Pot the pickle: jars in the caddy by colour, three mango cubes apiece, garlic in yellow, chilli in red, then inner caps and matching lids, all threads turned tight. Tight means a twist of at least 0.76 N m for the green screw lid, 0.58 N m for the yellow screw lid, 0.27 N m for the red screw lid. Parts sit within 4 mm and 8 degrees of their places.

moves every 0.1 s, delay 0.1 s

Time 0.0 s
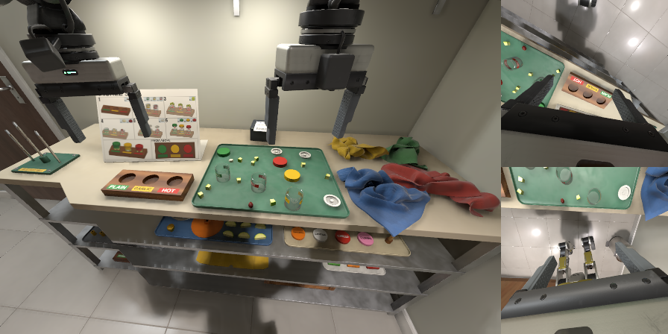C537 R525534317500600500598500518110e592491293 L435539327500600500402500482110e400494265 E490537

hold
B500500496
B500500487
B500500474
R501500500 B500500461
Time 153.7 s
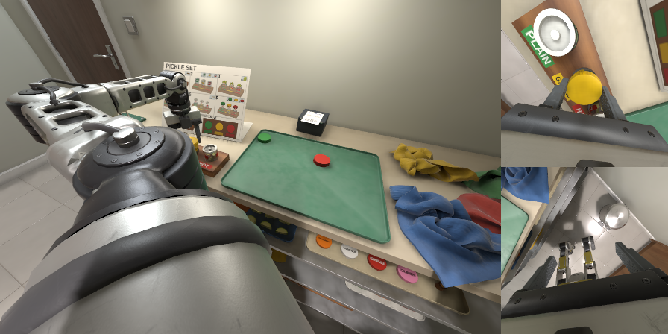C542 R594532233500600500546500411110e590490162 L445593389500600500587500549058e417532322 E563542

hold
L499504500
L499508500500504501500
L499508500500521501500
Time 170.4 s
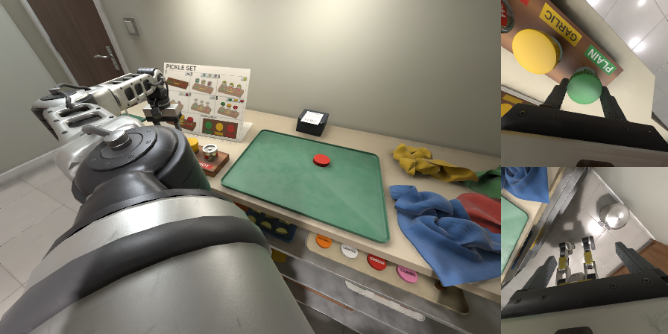C542 R594533233500600500546500411110e590490163 L424593399500600500400500498061e421536327 E563542

hold
hold
L500498500500497500500
L500500501500478501500
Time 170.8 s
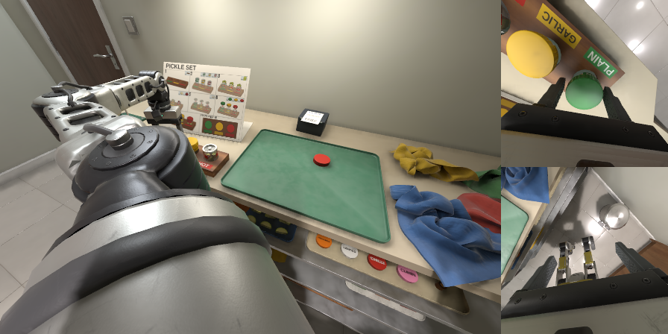C542 R594532233500600500546500411110e590490163 L424595398500600499400500498069e421535327 E563542

L500500501500457501500
L500500500500446501500e500500499
L500500500500444500500
L500500500500444500500e500503500
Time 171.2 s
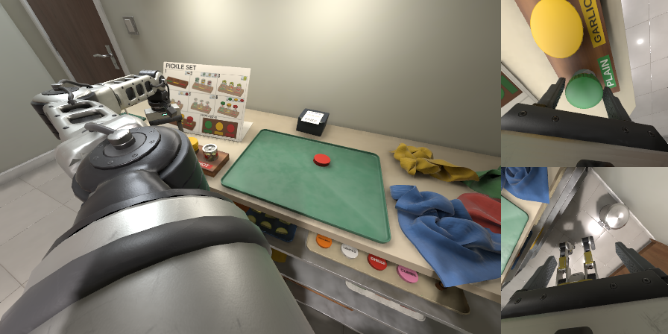C542 R594532233500600500546500411110e590490162 L424595398500600498420499440069e421534327 E563542

L500500500500444501500
L500501500500444501500
L500501500500444501500e500500500
L500500500500444501500
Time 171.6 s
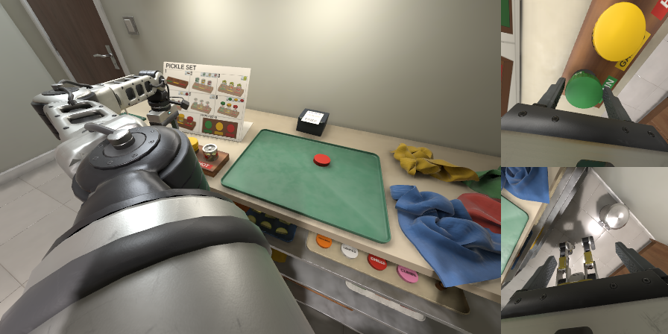C542 R594532233500600500546500411110e590490162 L424595398500600498491499400069e421534327 E563542

L500500500500444501500e500504499
L500500500500444501500
L500500500500443501500
L500500500500443501500e500500500
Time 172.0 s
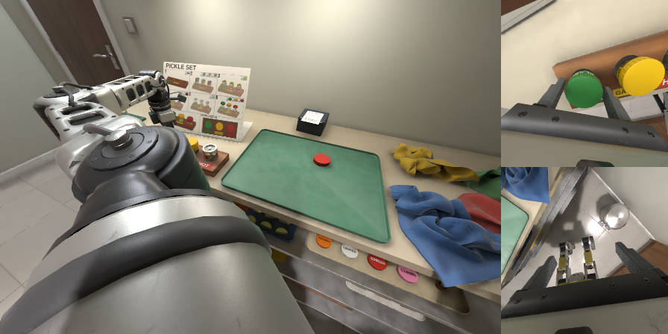C542 R594532233500600500546500411110e590490162 L424595398500600498567499426069e421535327 E563542

L500500500501444501500
L500500500501444501500
L500500500500444501500e500501499
L500500500500444500500
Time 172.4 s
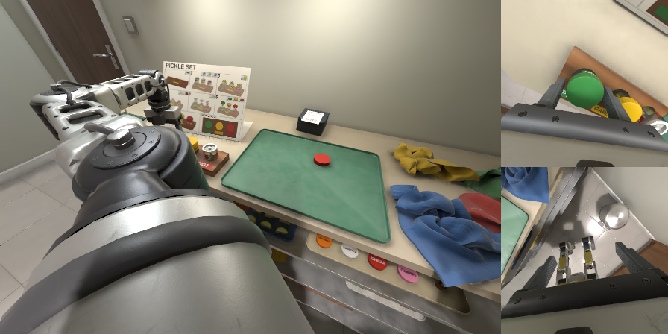C542 R594532233500600500546500411110e590490162 L424594398500600499600500500069e421534327 E563542

L500501500500444500500e500503499
L500500500500444501500
L500500500500444501500e500502499
L500500500500444501500
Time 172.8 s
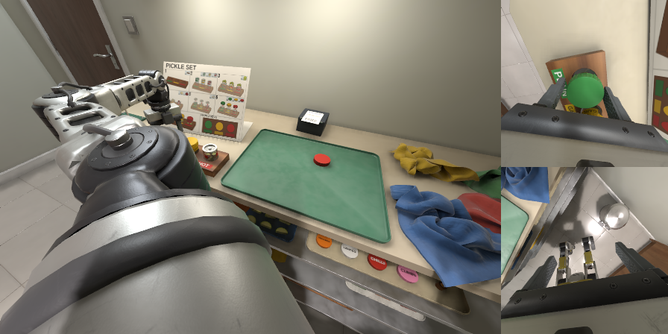C542 R594532233500600500546500411110e590490162 L424595398500600499568501574069e421535327 E563542

L500500500500444501500
L500500500500444501500e500502499
L500500500500447500471
L500500500500466500500
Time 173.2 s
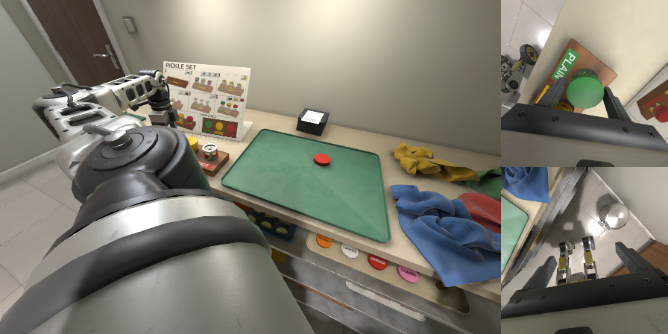C542 R594532233500600500546500411110e590490162 L424594398500600499492501600067e421535327 E563542

hold
hold
L500501500
L500504500
L500507500500503500500
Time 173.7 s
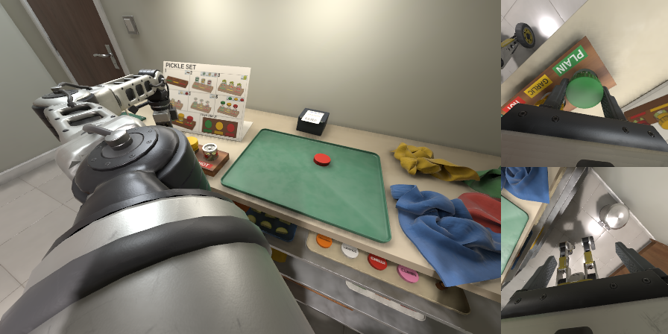C542 R594531233500600500546500411110e590490163 L424594398500600499472501596058e421535327 E563542

L500508500500522500500
L500508500500542499500e500503501
L500509500500552499500e499504498
L500509500500554499500e499503498
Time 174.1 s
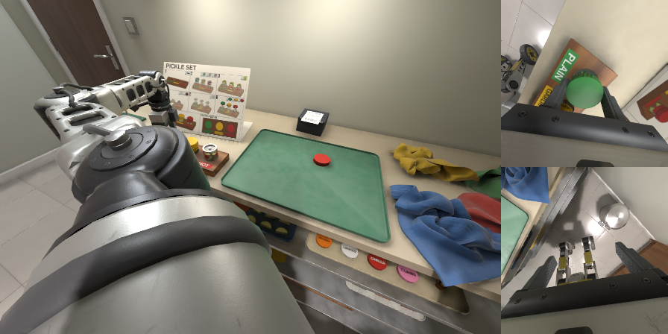C542 R594532233500600500546500411110e590490163 L424595398500600499512501599058e421536327 E563542

L500509500500554499500e499501499
L500509500499554499500e500500499
L500509500499555498500e500501499
L501509500499555498500e500503499
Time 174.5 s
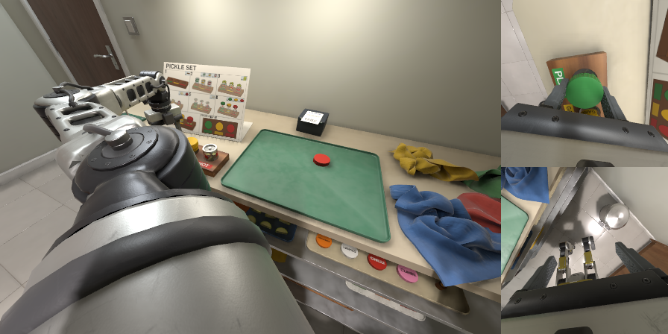C542 R594532233500600500546500411110e590490163 L424595398499600499578501562058e421535327 E563542

L501509500499554498500e500504498
L501509500499554498500e500501499
L501509500499554498500e500501499
L500509500498555498500e501501500
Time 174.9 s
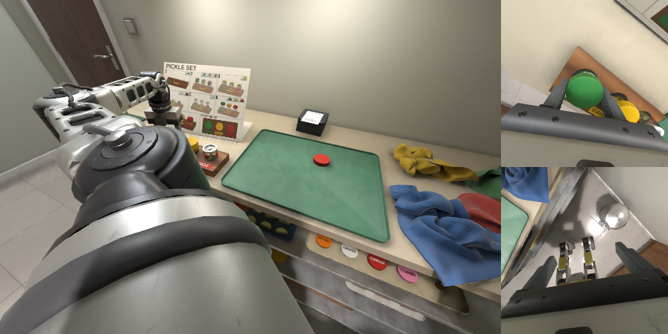C542 R594532233500600500546500411110e590490163 L424595398499600500599501488058e421535327 E563542

L501509500498555499500e501501500
L501509500498554499500e502502502
L501511500498554499500e502502503
L501513500497555499500e503503502
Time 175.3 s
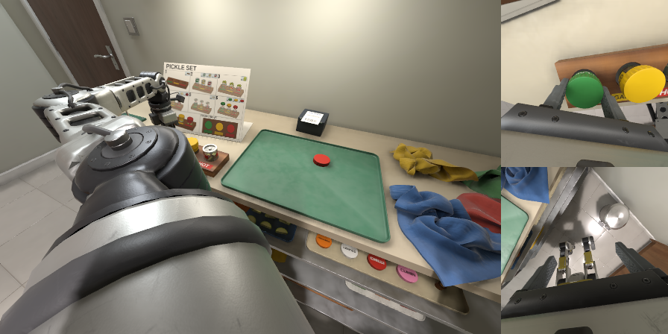C542 R594532233500600500546500411110e590490163 L424596399499600500562501421058e421536327 E563542

L503515501497555500500
L504517502497554500500
L507519504497554500500
L508521506496553500500e509505509
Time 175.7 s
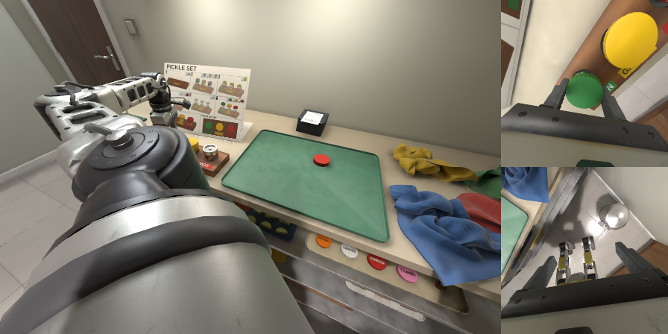C541 R594532233500600500546500411110e590490164 L424595399499600500489500401058e421535328 E563542

L508522506497542500500
L508522506498529499500
L508521506499522498500
L508521506499521498500
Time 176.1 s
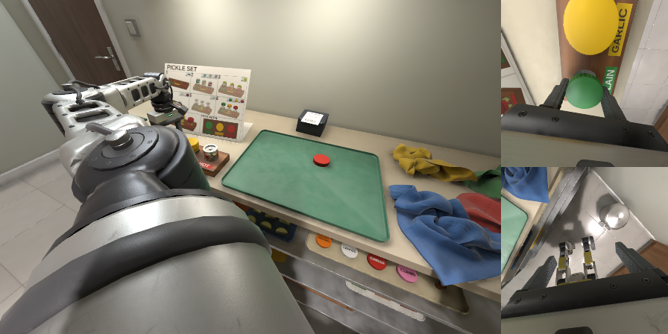C541 R594532233500600501546501411110e590490164 L425595400498600498440497420058e423535331 E563542

L508521506499521498500
L509521505499520499500
L509521505499515499500
hold
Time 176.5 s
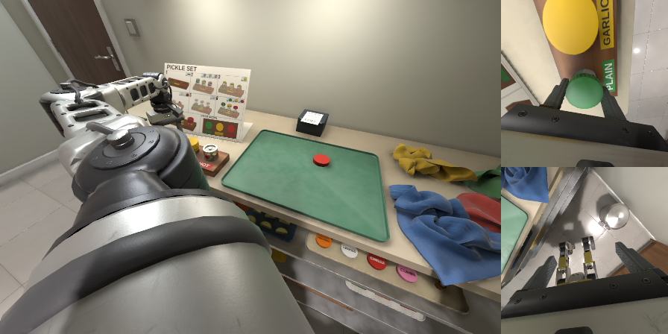C541 R594532233500600501546501411110e590490164 L424596400498600499424498435058e423534330 E563542

hold
hold
L505518502499503499500
L501516499500501498500
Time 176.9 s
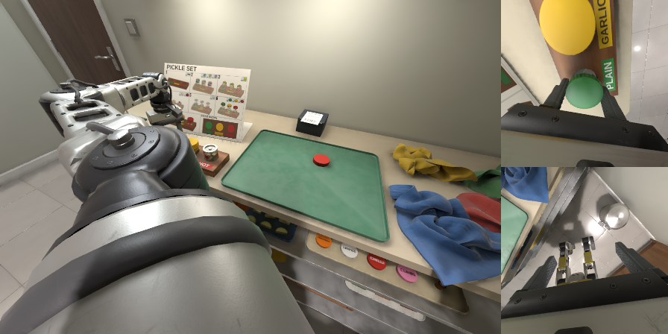C541 R594532233500600501546501411110e590490164 L424596400498600499423498437058e422534330 E563542

L501513499
L502511499499501499514e499506498
L501511499
hold
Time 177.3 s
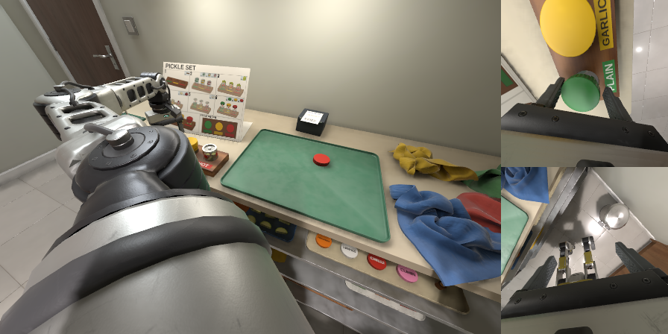C542 R594532233500600500546500411110e590490163 L425596399500600500422500437072e421535327 E563542

hold
R500500500 L500498500500500500500
L500491500
L501484500
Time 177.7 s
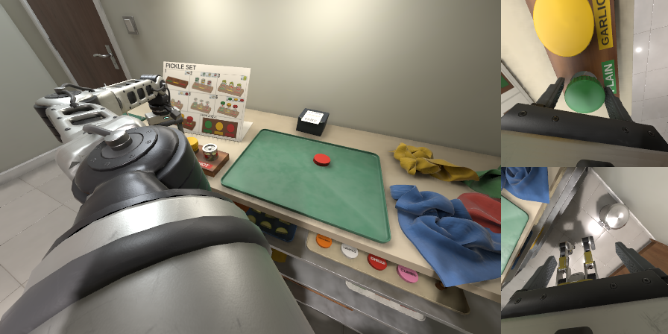C542 R594532233500600500546500411110e590490163 L424597398500600499422499437072e421536327 E563542

L505477497500497500500
L511474493500494500500
L525477484500488500500
L540483475500483500506e489500485
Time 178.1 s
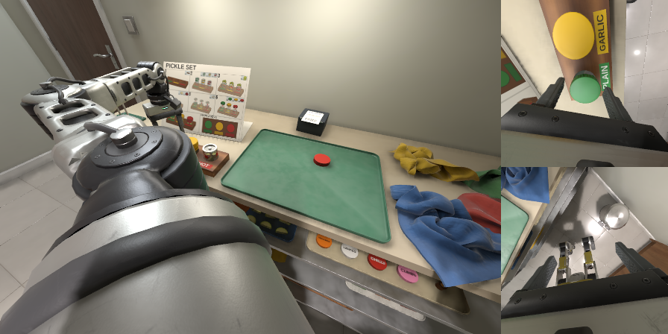C542 R594532233500600500546500411110e590490163 L428587396500600499427499432072e420533325 E563542

L551490470499480500500e492504488
L556495471499478500500e496502494
R500501500 L558499473499477500500e502501503
L559501475500476500500e505503507
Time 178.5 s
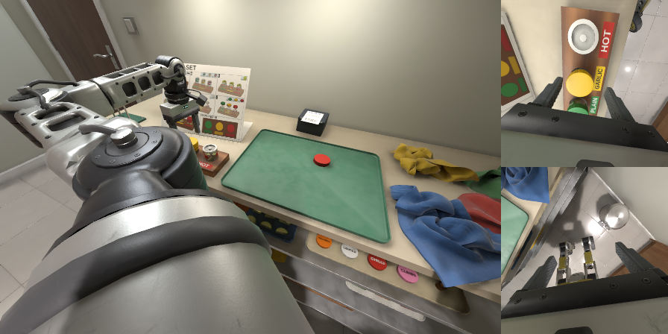C542 R594532233500600500546500411110e590490163 L449583384500600499450499413078e416532320 E563542

L561503478500475500500e510501514
L562505481499474500500e515498521
L563506483499474499500e522500526
L563506485500473499500
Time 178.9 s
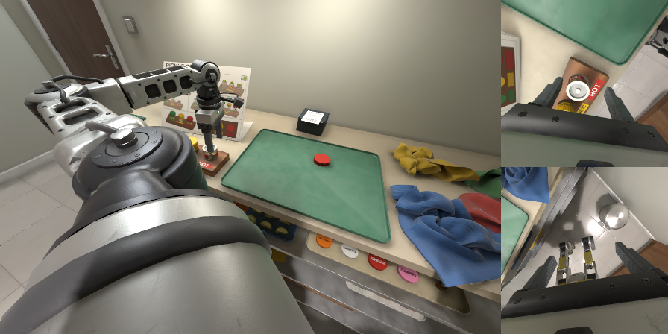C542 R594531233500600500546500411110e590490163 L475584375499600499485499401078e421532326 E563542

L562506488500473500500
L562508490500473500500
L563508493500473500500
L563509496500473500500
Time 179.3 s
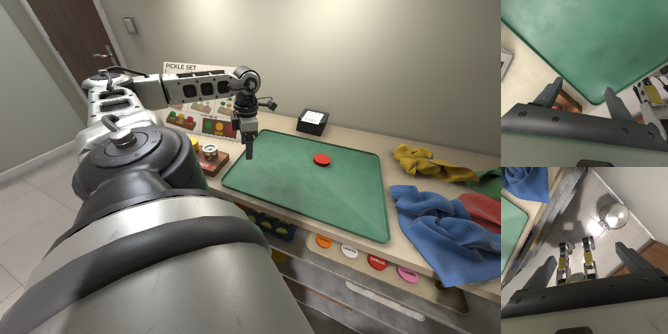C542 R594532233500600500546500411110e590490162 L502587370499600499524499403078e434532339 E563542

L563510498500474500500
L563510500500474500500
L563510503500475499500
L562510506500475499500
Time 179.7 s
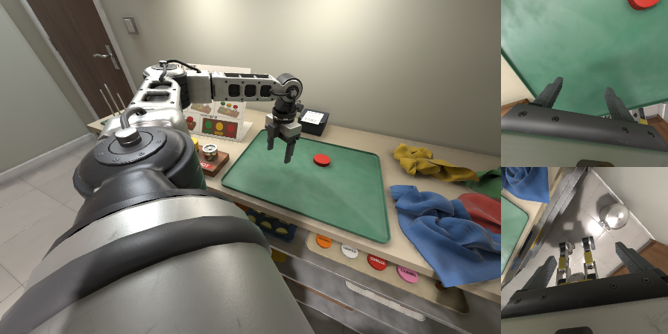C542 R594532233500600500546500411110e590490162 L529591370499600498559499419078e457530351 E563542

L561511509501476500500e561500507
L561512511501478500500e564500501
L559512514501479500500
L552513515501481500500
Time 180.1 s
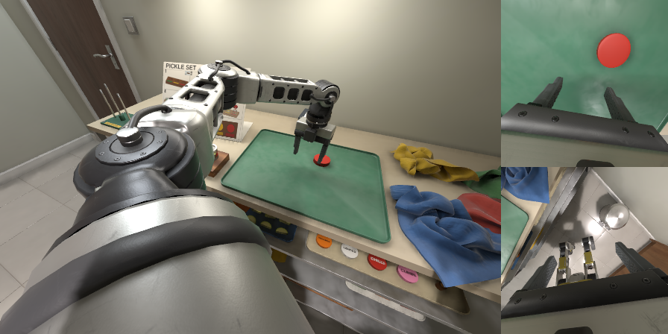C542 R594532233500600500546500411110e590490162 L555596373499600498583499444078e484530354 E563542

L538511512501486499500
L523509509501491499500
L510505506
hold
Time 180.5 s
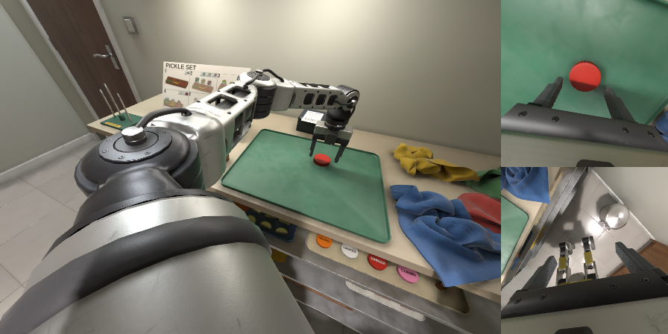C542 R594532233500600500546500411110e590490163 L570601378500600499592500460078e504534350 E563542

hold
hold
hold
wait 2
L500490502
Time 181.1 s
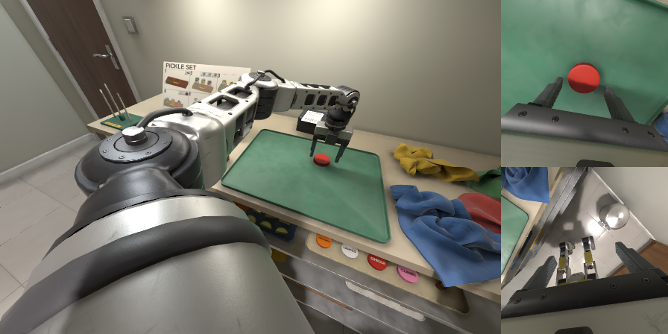C542 R594532233500600500546500411110e590490162 L570601378500600499592500460078e505534349 E563542

L501483504
L501490506
L501503507501500500500
hold
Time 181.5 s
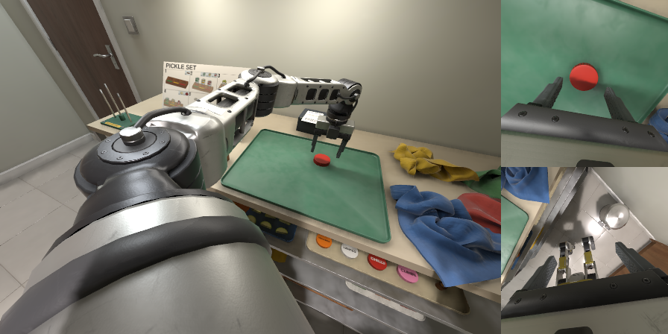C542 R594532233500600500546500411110e590490163 L570596380500600499592499460078e506532349 E563542

hold
hold
hold
hold
L500505500
